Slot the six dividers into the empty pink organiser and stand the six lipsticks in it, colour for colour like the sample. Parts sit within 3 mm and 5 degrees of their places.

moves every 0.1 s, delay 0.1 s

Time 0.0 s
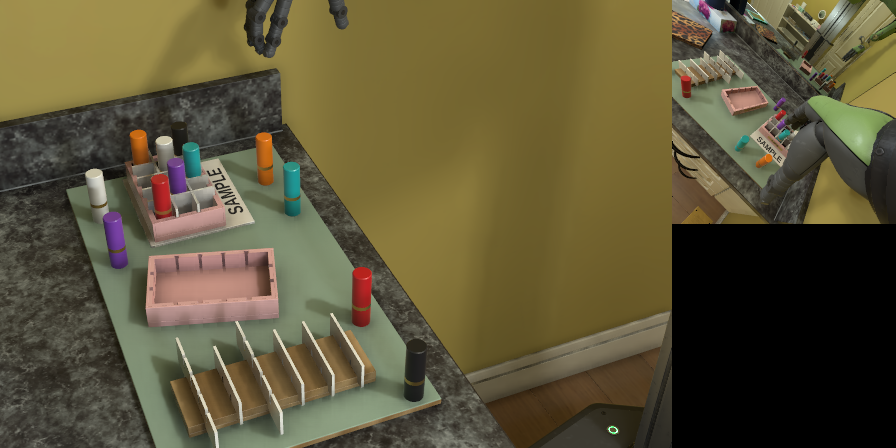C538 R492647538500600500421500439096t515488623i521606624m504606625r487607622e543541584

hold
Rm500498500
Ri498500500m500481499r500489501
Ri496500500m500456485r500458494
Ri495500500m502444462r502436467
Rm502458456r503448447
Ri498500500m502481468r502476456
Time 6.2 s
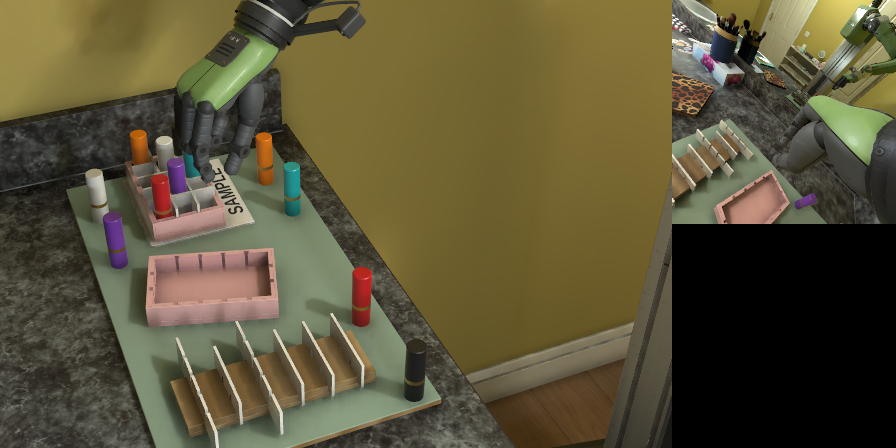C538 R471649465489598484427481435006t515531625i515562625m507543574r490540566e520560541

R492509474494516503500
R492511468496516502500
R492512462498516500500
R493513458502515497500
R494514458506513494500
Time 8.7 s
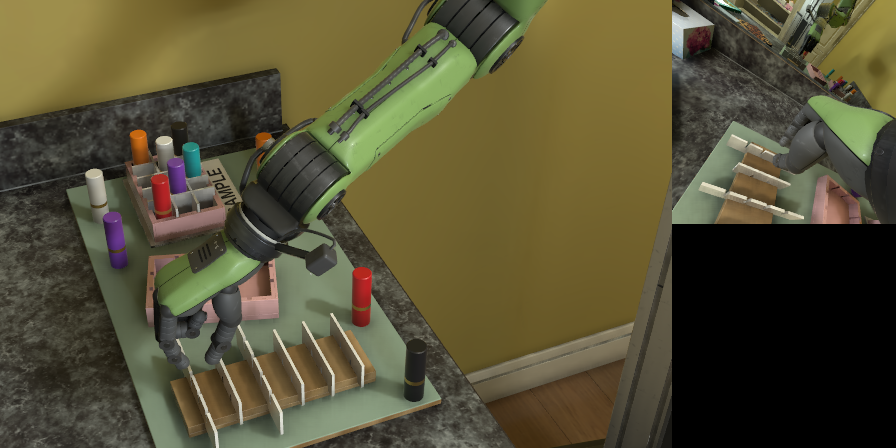C538 R466684433493600498405492471006t515531625i515562625m507543574r490540566e539625499

hold
hold
hold
R500508498500500499500
R501515497500500498500
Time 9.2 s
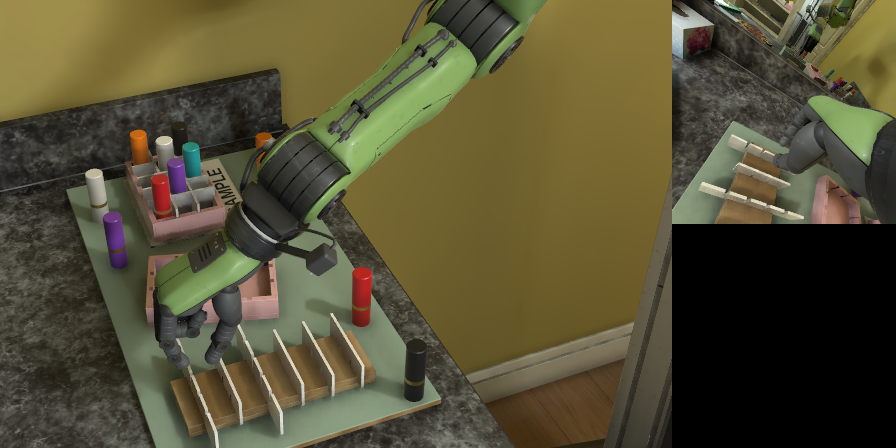C538 R466684433493600498405492471006t515531625i515562625m507543574r490540566e539625499

R501517498500500498500
R500515500
R500512500500499499500
R500509500
hold
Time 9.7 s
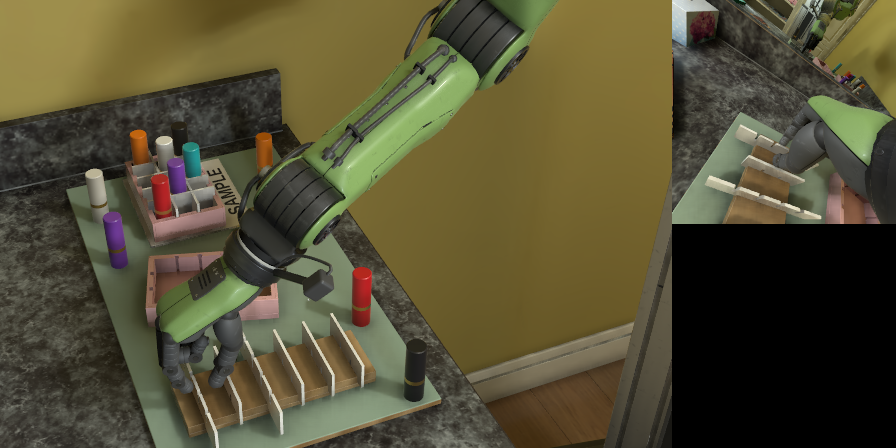C538 R467693432496600498405495470006t515531625i515562625m507543574r490540566e540626495

R500501500
hold
hold
Rt500506500i500496500
hold
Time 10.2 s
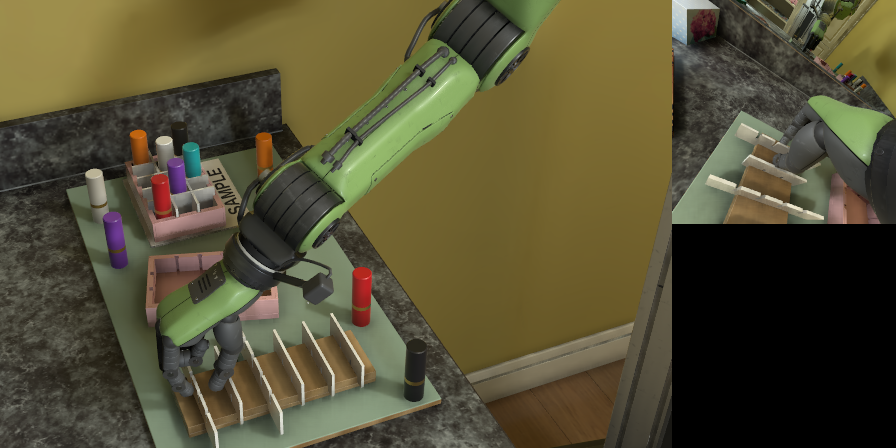C538 R467693432496600498405495470006t515532625i515562625m507543574r490540566e540626494

Rt500506500i501495500
Rt500505500i501495500
Rt500505500i501495500
Rt500505500i499500500
Rt500503498i500496498m500500499r500500499
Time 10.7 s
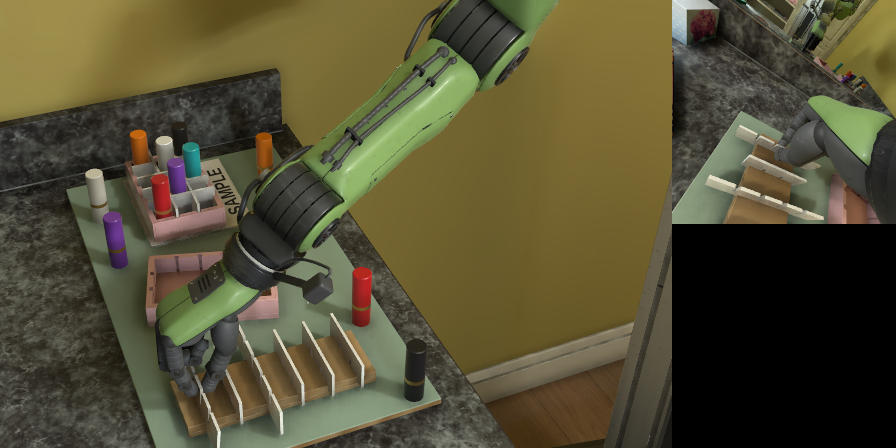C538 R466693432496600498405495470000t515540625i516556626m506543574r490540566e540626494

Rt501504498i501494498m500500497r500500497
Ri501493498
Rt500505499i501492498m500500497r500500497
Ri501493498m500500497r500500497
Rm500500497
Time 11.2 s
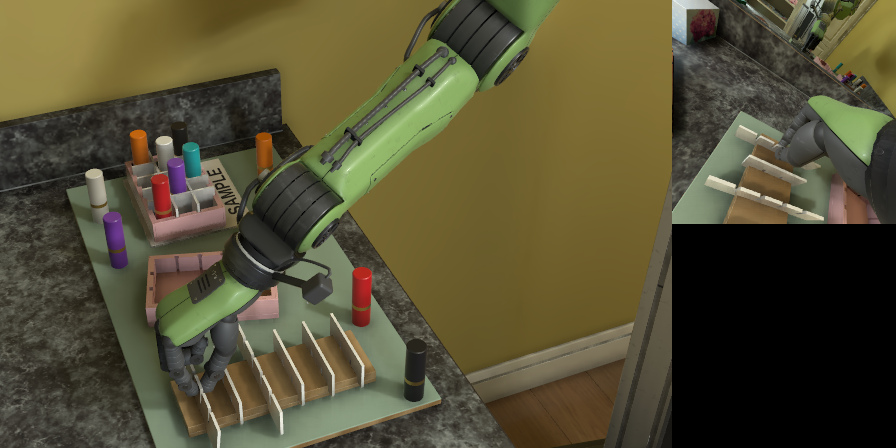C538 R466693432496600498405495470000t515541624i516555626m507544571r490540563e540626494

Rm500500497r500501498
Rm500500497r500501498
R501499500
R501496500
R500493500
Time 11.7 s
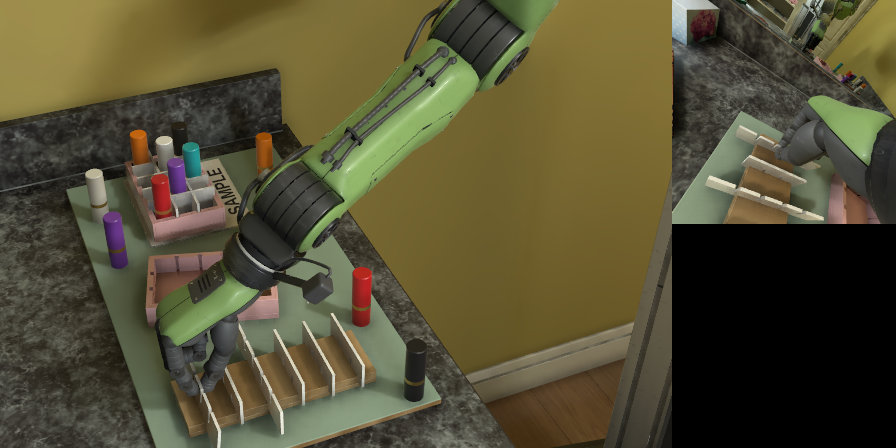C538 R467693432496600498405495470000t515541624i516555626m507544567r490541559e540626494

R500490500500500501500
R499486501500504500500
R497482503499509498500
R495483506498514497500
R494488510499516496500
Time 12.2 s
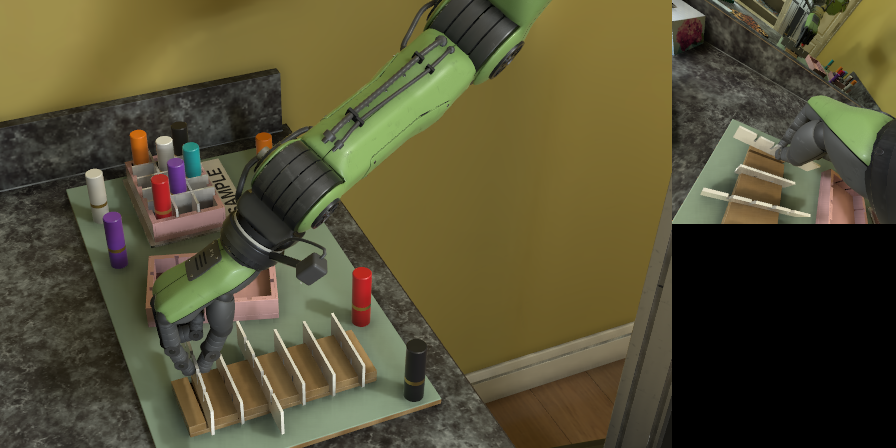C538 R466686433497600497402496480000t515541624i516555626m507544566r490541559e539625496

R493493513500517496500
R493495515500518496500
R493497516500518496500
R493498517500518497500
R494498517501517497500
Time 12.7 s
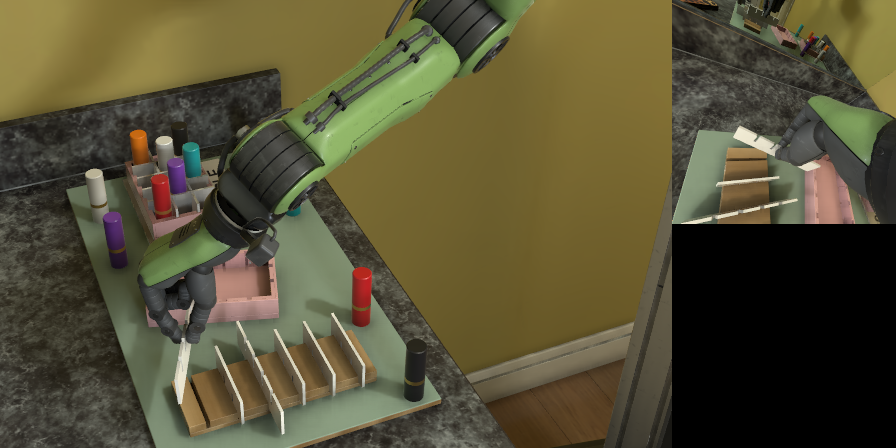C538 R462683441503600496401504513000t515541624i516555626m507544566r490541559e535623496

R495498518501517497500
R495499518501518498500
R495499519501518498500
R496498519502518498500
R497499519502518498500
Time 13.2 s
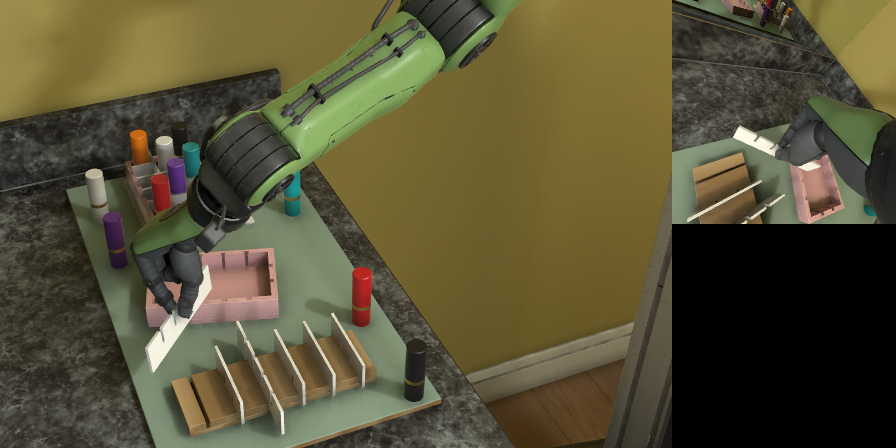C538 R460682451506600495411508545000t515541624i516555626m507544566r490541559e531621495

R498499519502518499500
R499499519502517499500
R500499519503517499500
R500499519503518499500
R501499519503518500500
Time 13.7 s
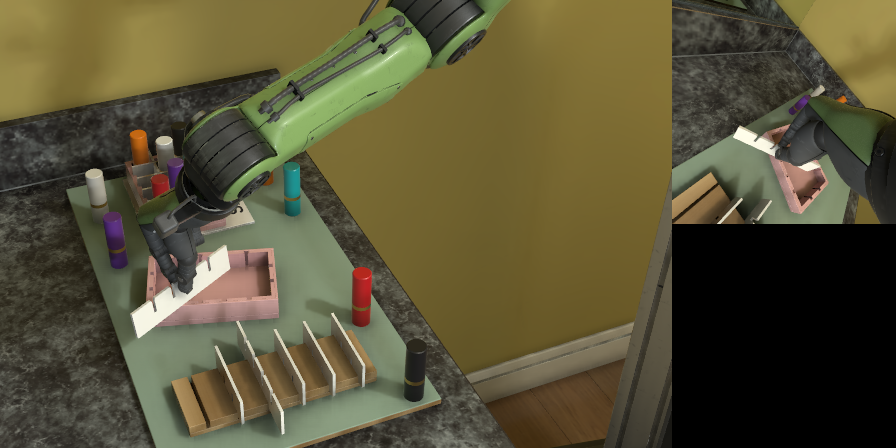C538 R459682461507600497432507573000t515541624i516555626m507544566r490541559e528619493

R502499519503518500500
R504500519504517500500
R505500519504517501500
R505499518504518501500
R506499517505518501500
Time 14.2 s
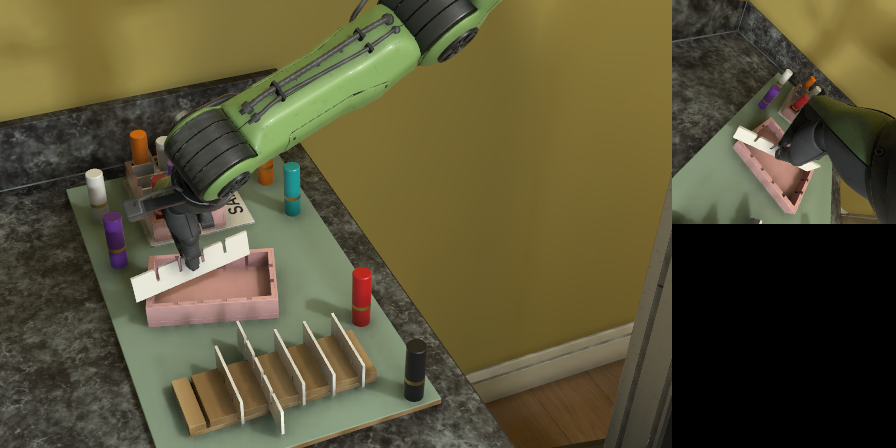C538 R460682471506600502460501592000t515541624i516555626m507544566r490541559e526617492

R508500517505517501500
R509501516505517502500
R509502514505516502500
R510504510504515502500
R508504506503511502500
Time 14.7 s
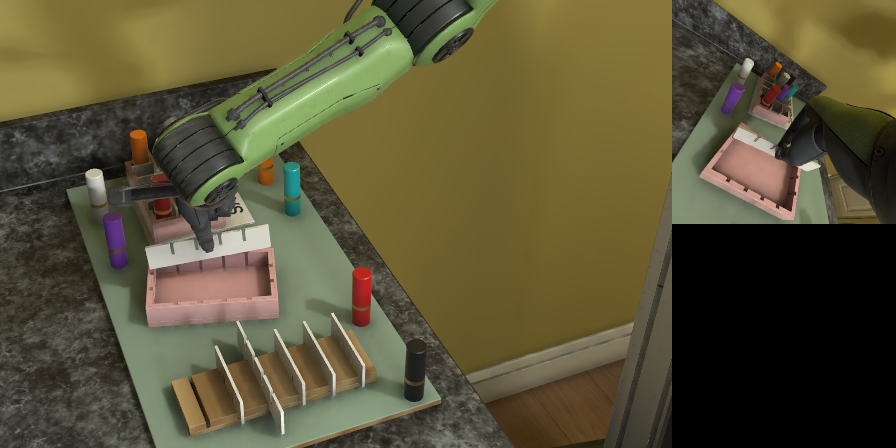C538 R465683480505599509491492599000t515541624i516555626m507544566r490541559e524616490

R504502502502505501500
hold
hold
hold
R497501498499500500500
R494503496498500500500
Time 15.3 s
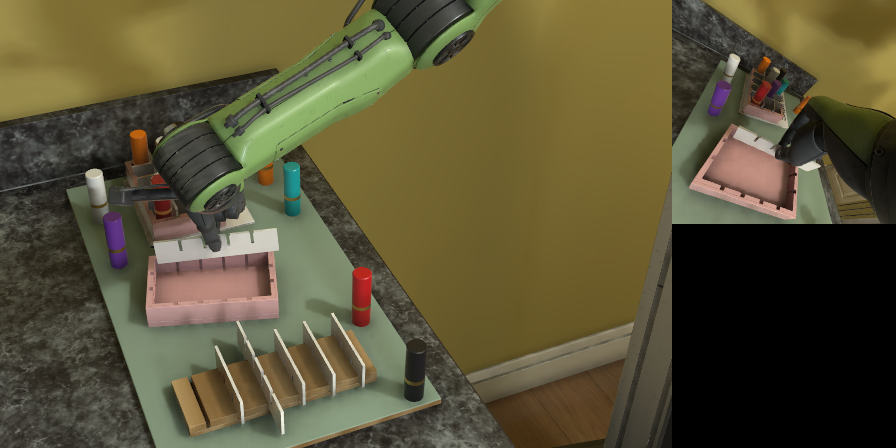C538 R466684481504599510499490599000t515541624i516555626m507544566r490541559e524616488

R496505496
R499506498499500500500
R500506500499500500500
R500506500
R499504500499500500500
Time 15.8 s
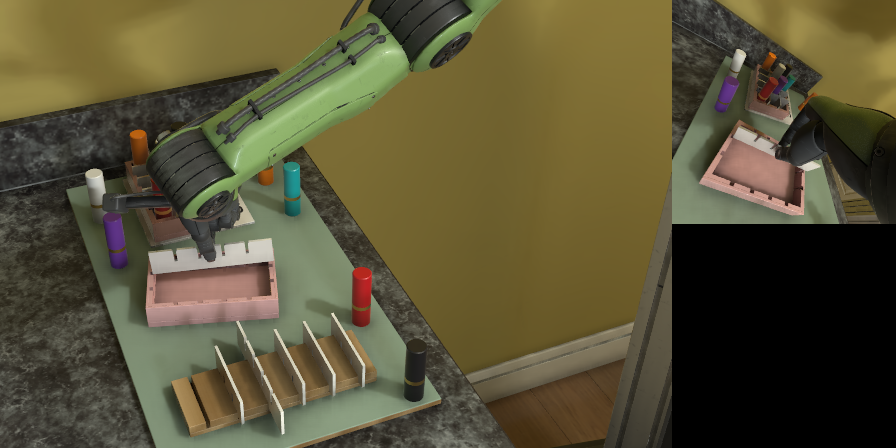C538 R465687480504600508499492600000t515541624i516555626m507544566r490541559e523616486

R497502500
R498501500499500501500
R500501500500500502500
R501501500
R501502500500500501500
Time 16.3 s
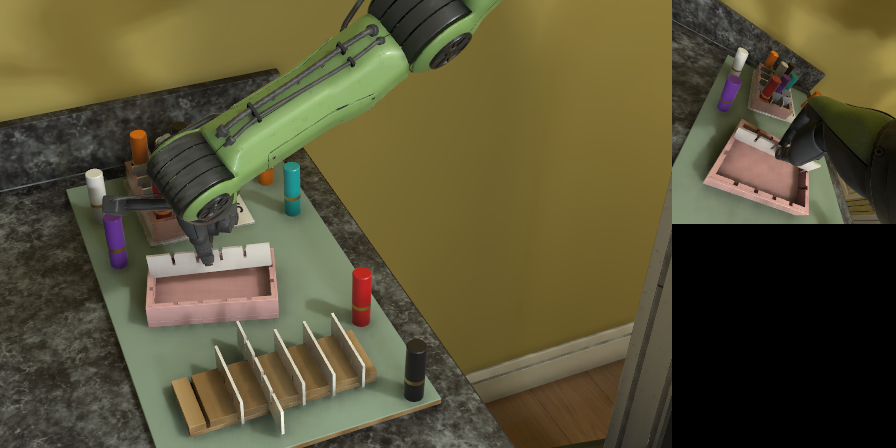C538 R464688480503600506499494600000t515541624i516555626m507544566r490541559e523616485

hold
R500501500500500501500
R500501501
R500501502500500501500
R501504501500500502500
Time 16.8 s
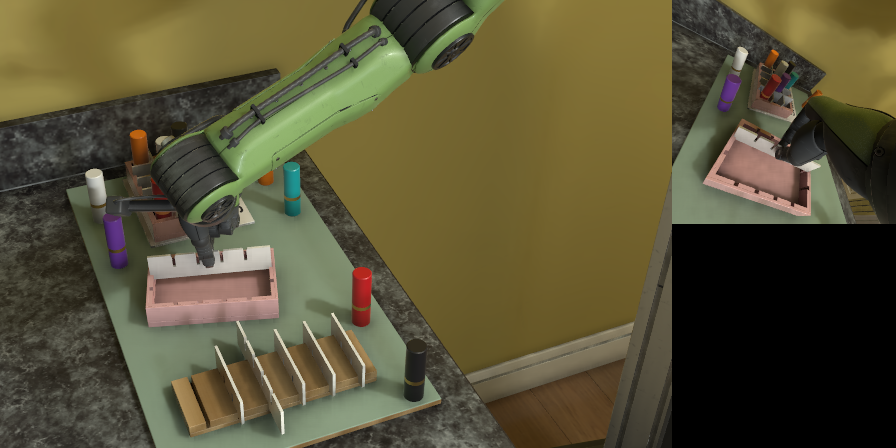C538 R464689480501600506499494600000t515541624i516555626m507544566r490541559e524616486

R502507500499500502500
R502509500499500501500
R501509500499500500500t501506498i501494498
hold
hold
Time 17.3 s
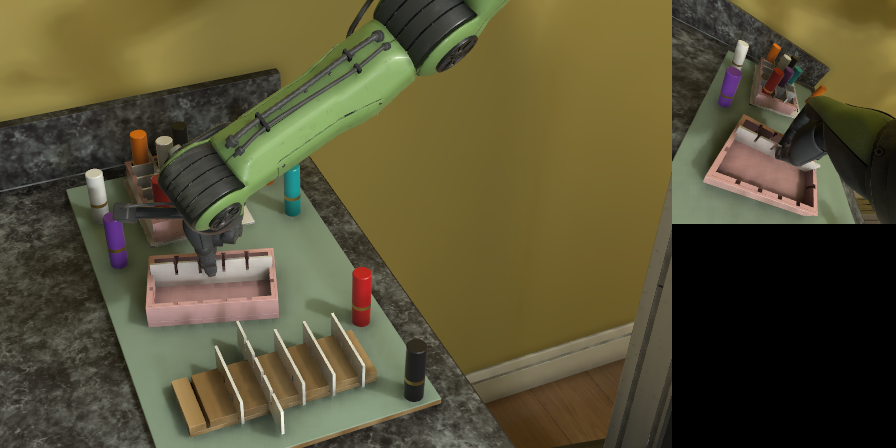C538 R464693480499600504500496600000t515541624i516555626m507544566r490541559e525617486

hold
Rt500503499i500497499
Rt499500500i499500500
Rt500499500i500502500
Rt500497500i500503500
Rt500496500i499504500
Rt500491500i499507500m500500502r500500502
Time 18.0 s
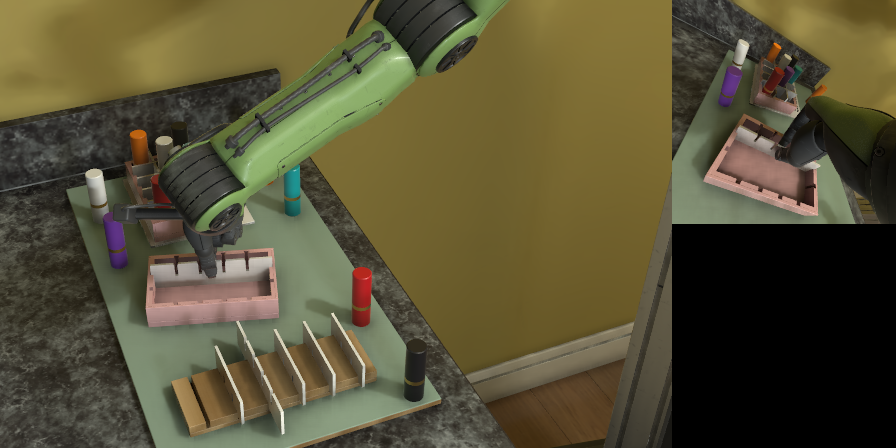C538 R464693480499600504499496600000t515540625i516557626m507544566r490541559e525617485

Rt500493500i499504500m500499503r500499504
Rm500498504r500499505
Rm500499504r500499504
Rr500500503
Rm500500502
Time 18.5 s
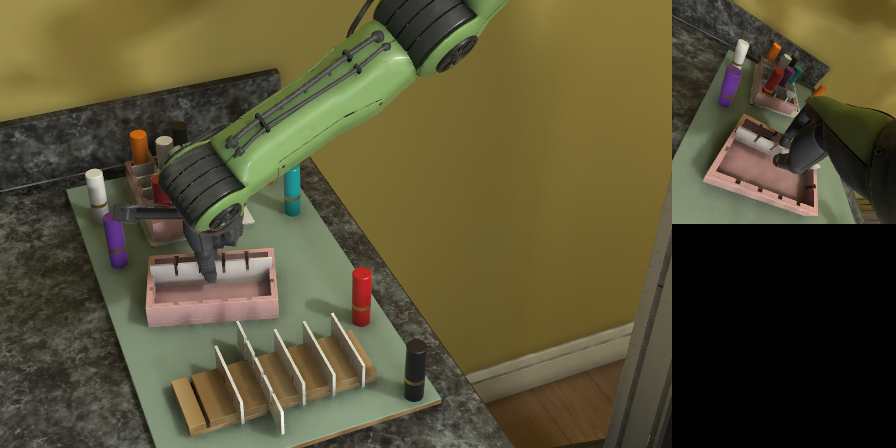C538 R465693480500600504499496600005t515532624i515562626m507542571r490540564e525617486

Rm500501502
R500499500
R500496500
R500492500501500500500m499501501
R500489500501500500500
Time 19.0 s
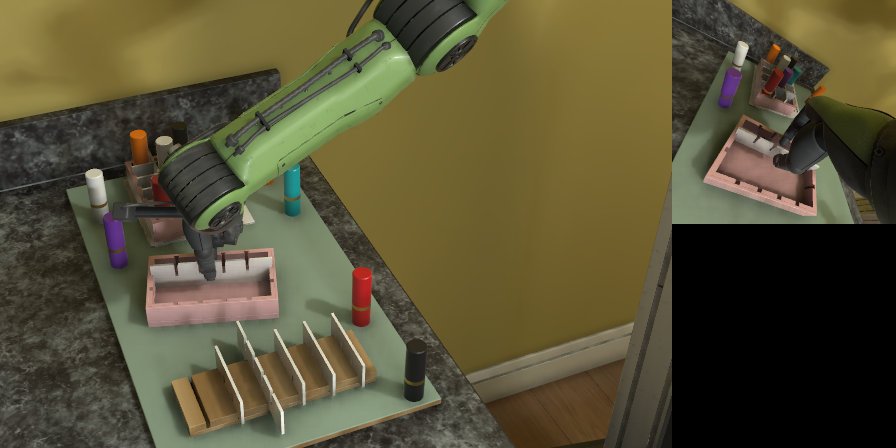C538 R464691480499600505499495600006t515532624i515562626m507543573r490540566e525617486

R499489498500496500500
R495493494498489499500
R493496491496483499500
R493498489496481499500
R495500486496482499500
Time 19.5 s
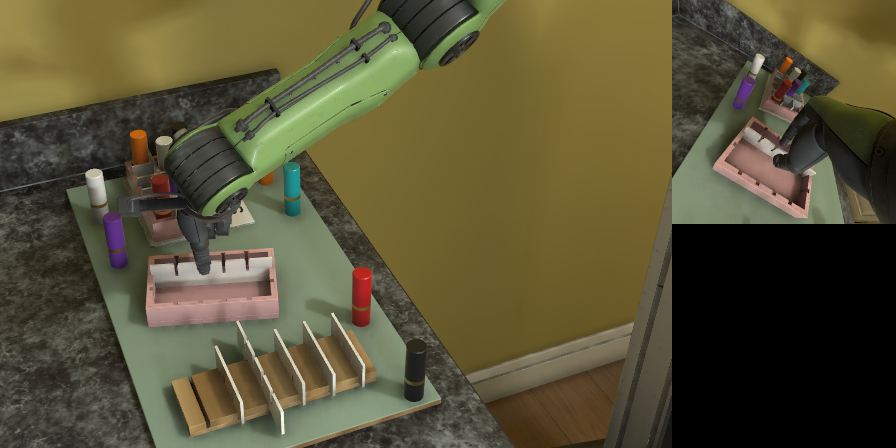C538 R462688477500600502481498598006t515532624i515562626m506544574r490540566e526618490

R497500484496482500500
R498500484496482500500
R499500484496481500500
R501500484497481500500
R503501483497482500500
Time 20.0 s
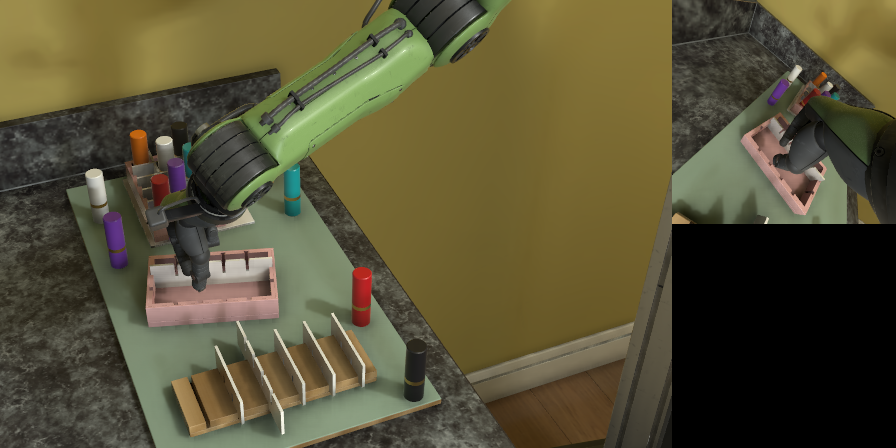C538 R461687469501600495448505585006t515532624i515562626m506544574r490540566e529619495

R504501483497482501500
R505500483497481501500
R507500483498481501500
R508500483498482501500
R509500483498482501500
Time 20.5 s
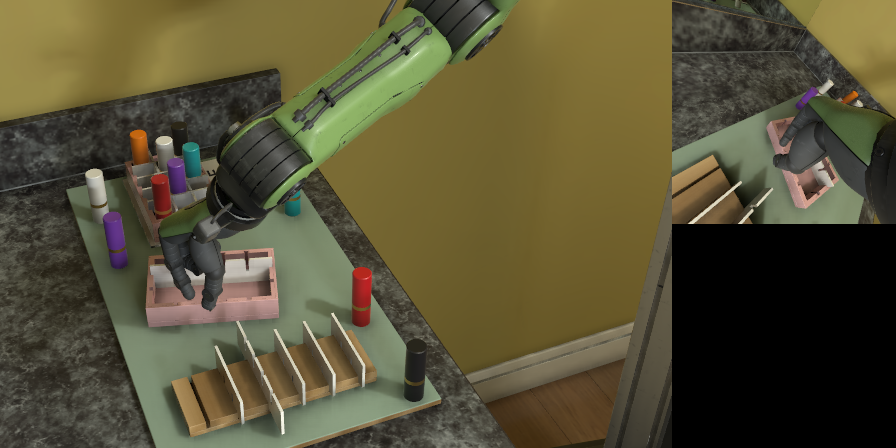C538 R464687459502600491421507561006t515532624i515562626m506544574r490540566e533621500

R510501483498481502500
R511500483498481502500
R512500484498482502500
R513500484499482502500
R514500484499481502500
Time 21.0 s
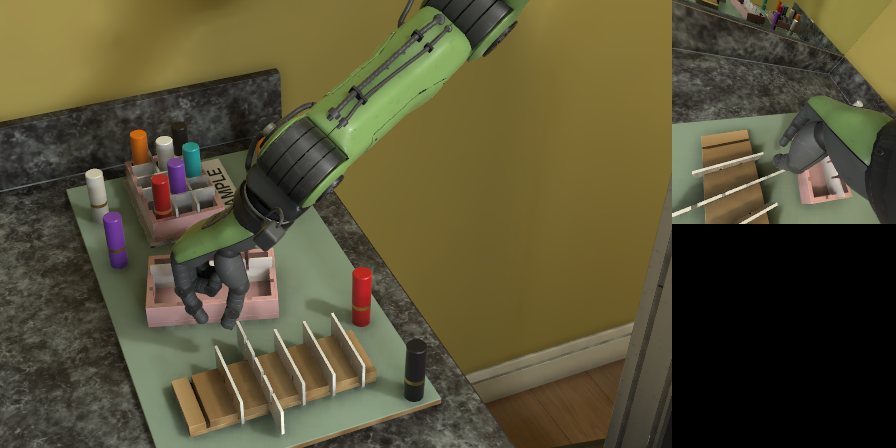C538 R469687451503599489405506530006t515532624i515562626m506544574r490540566e538623505

R515500484499481503500
R515500485499482503500
R516500486499482504500
R516500486499482504500
R516501488500482504500
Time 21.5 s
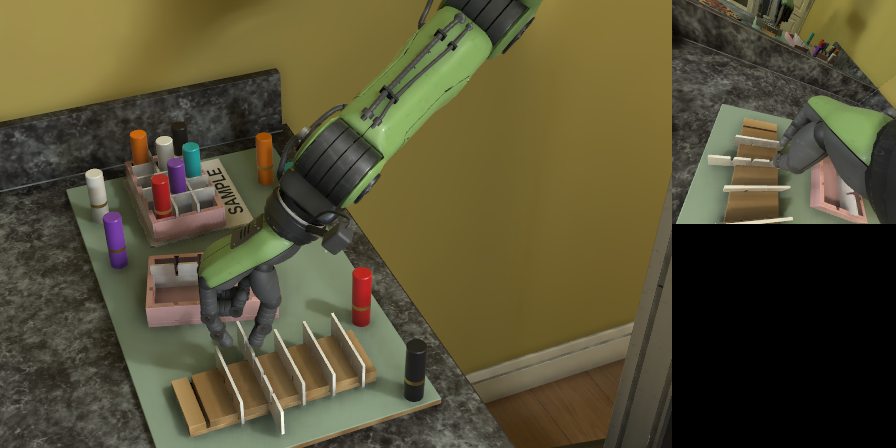C538 R477687443501599488400500494006t515532624i515562626m506544574r490540566e543625509

R515500491501482505500
R511500495501486504500
R505500498500494502500
hold
R500500500500500500500
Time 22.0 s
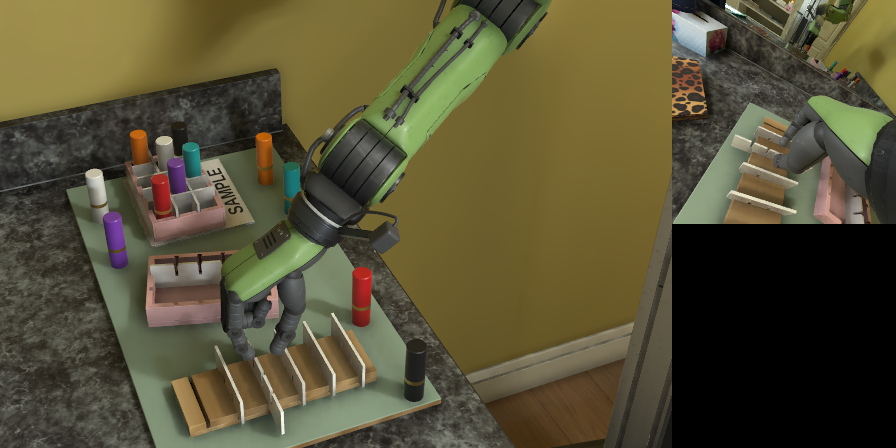C538 R482687439497599489404494472006t515532624i515562626m506544574r490540566e547625513

hold
R499502499
R498506498
R498509498500500499500
R499510499
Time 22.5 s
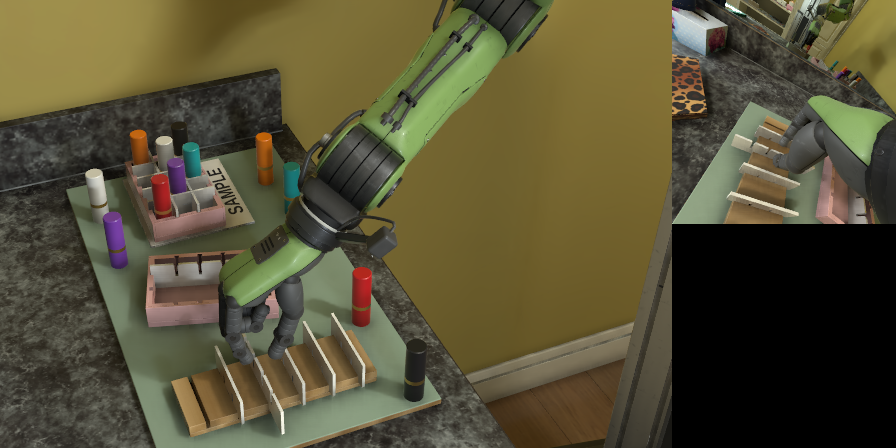C538 R482689439497599489404494472006t515532624i515562626m506544574r490540566e547626512

R500510500500500499500
R500509500
R500506500
hold
hold
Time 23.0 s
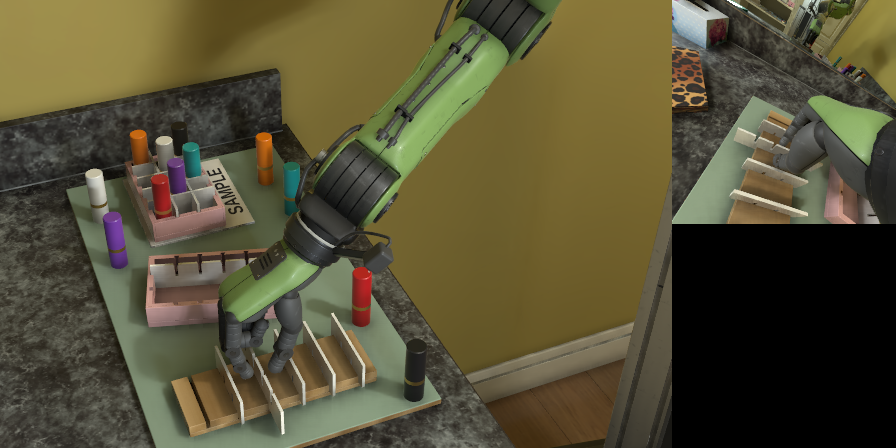C538 R482693439498599489404495472006t515532624i515562626m506544574r490540566e548627509

hold
R500500500t500505500i501494500
hold
Rt500505500i501493500
Rt500505500i500494500
Rt500505500i500494500
Rt500505500
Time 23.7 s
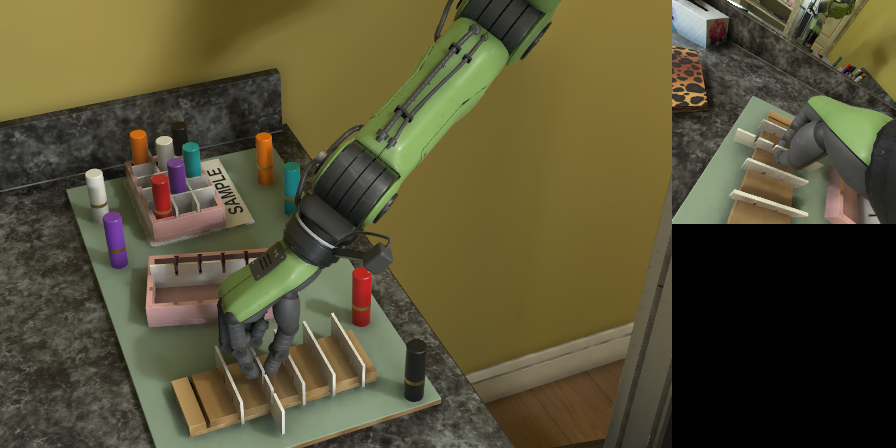C538 R482693439498599489404495472000t515537625i516555626m506544574r490540566e548627509

Rt501502499i501496499
Rt501507497i501493497m500500498r500500499
R500500500m501500497r500500497
Rt500508498i501492498
Rm500500497r500500497
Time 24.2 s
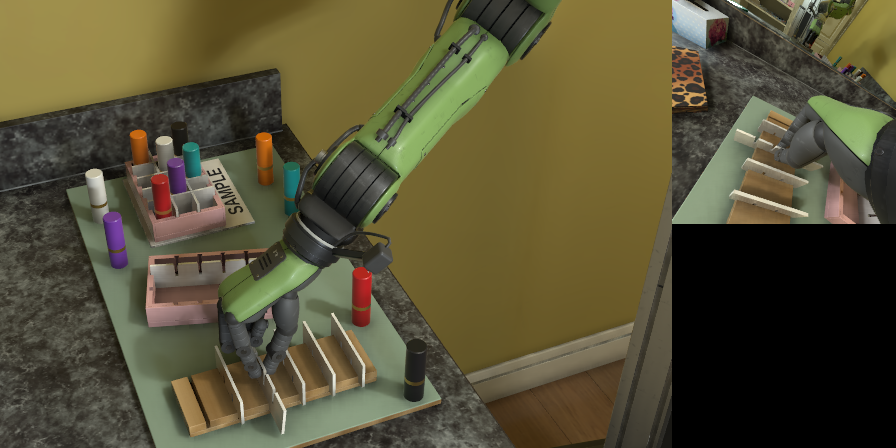C538 R481693439498599489404495472000t515539624i516553626m506544572r490541565e548627509

hold
Rm500500497r500500497
hold
R500498500t501507498m500500497r500501498
R500496500
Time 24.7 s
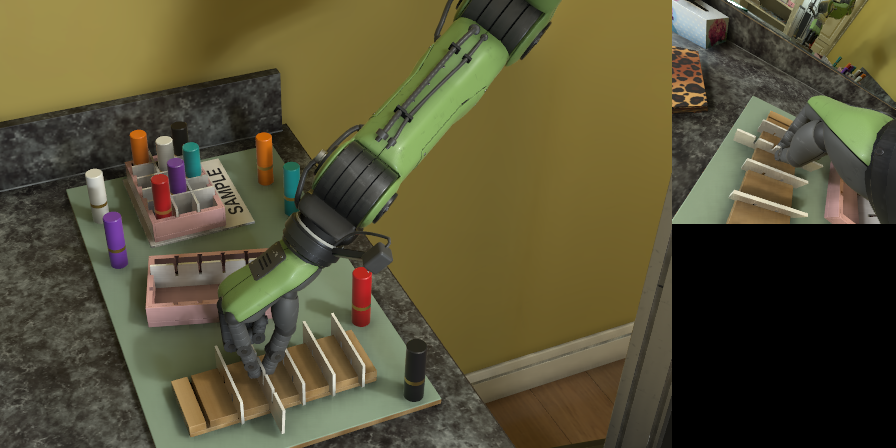C538 R481693439498599489404495472000t515539625i516553626m506544568r490541560e548627509

R501493500
R501490500500500501500
R498485501500503500500
R495480502499508499500
R492480503499512498500
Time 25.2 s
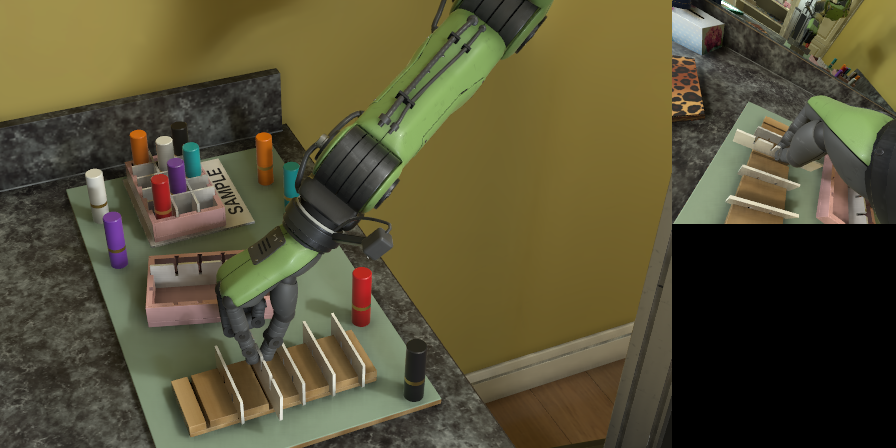C538 R481687439497599489403495475000t515539625i516553626m506544566r490541559e547626511

R490485506499516497500
R488490508499518496500
R487494510500518496500
R487496511500518497500
R487497511500518497500
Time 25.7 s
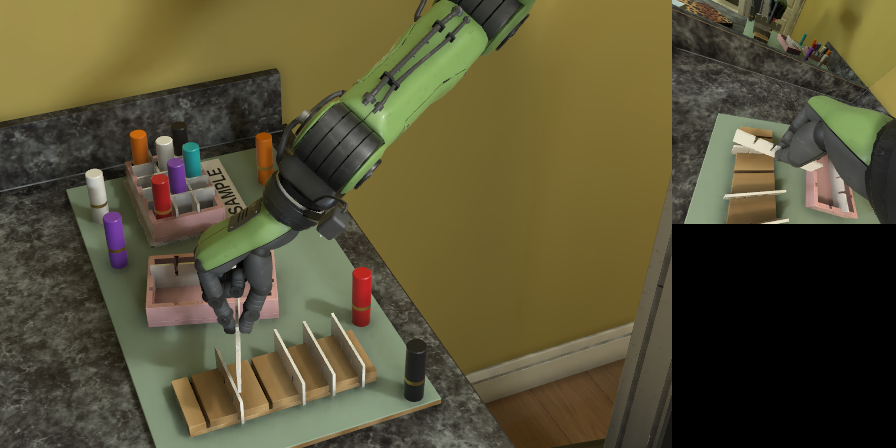C538 R475681443500599488400501506000t515539625i516553626m506544566r490541559e542624510

R488498513500518497500
R489498513500518498500
R489498513501518498500
R489498513501518498500
R490499513501518498500
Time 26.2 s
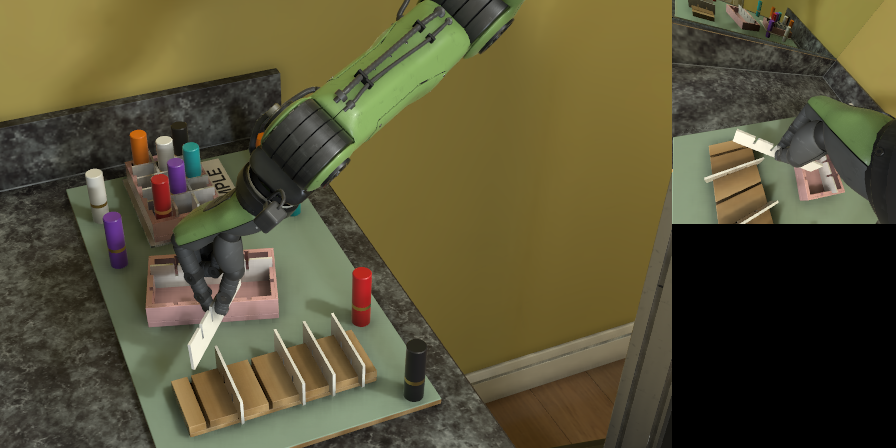C538 R469680450501599488408506540000t515539625i516553626m506544566r490541559e537623506

R491499513501518498500
R493499514501518499500
R493499515502518499500
R494499514502518499500
R495499513502518499500
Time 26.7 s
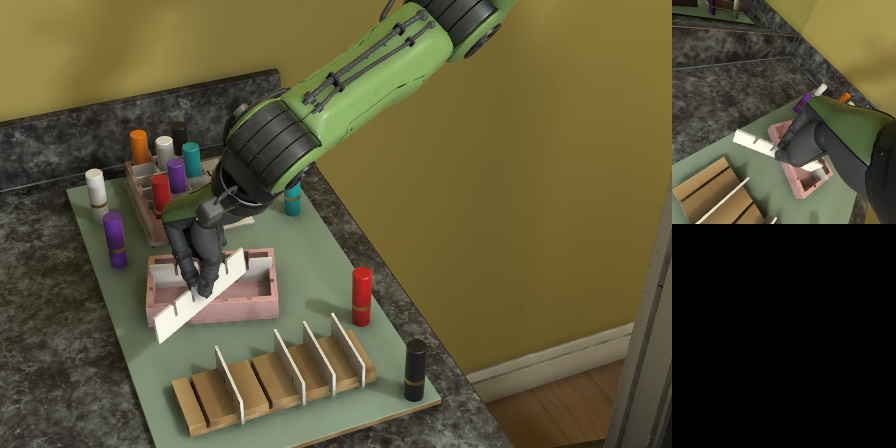C538 R464680457499599490428507569000t515539625i516553626m506544566r490541559e533621501

R496500513502518499500
R497500514503518499500
R499500514503518499500
R500500514503517500500
R501500514503517500500
